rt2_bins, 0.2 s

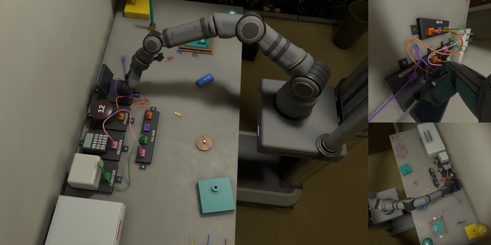R 695 11 73, 65 -17 -74, -3 97 -25, 1, tips 16 29 90, 15 48 91, 5 38 53. Base. Camera 437 622 1047, 2 -44 -90, -99 -12 4

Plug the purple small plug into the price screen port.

0 128 128 127 128 128 130 255 127 123 132 126 132 132 128 128 127 128 128 128
